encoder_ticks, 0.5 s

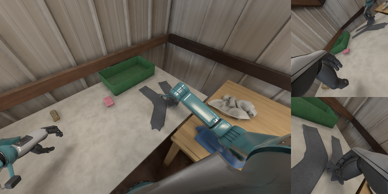R joints 17 31 -16 100 3 -81 56, 491 -363 70, 0 0 -100, 80 -61 0, 0, tips 16 41 123, 21 57 125, 4 55 124. L joints 68 77 -97 118 33 -16 41, 435 264 143, 21 -15 -97, -79 56 -26, 41, tips 15 -19 125, 21 -74 125, 4 -74 125. Torso joints 379. Base. Head -22 48. Camera 118 -30 634, 62 -25 -74, -38 -93 0
2240,2400,1865,3187,2085,1125,2682,0,16,41,123,21,57,125,4,55,124,2821,2920,946,3395,2423,1861,2511,41,15,-19,125,21,-74,125,4,-74,125,379,0,0,2048,1797,2594

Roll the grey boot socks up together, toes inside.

2237,2341,1801,3247,2018,1058,2713,0,20,73,105,19,34,114,5,47,120,2822,2921,945,3396,2425,1861,2510,40,15,-19,125,22,-74,125,4,-74,125,379,0,0,2048,1799,2594
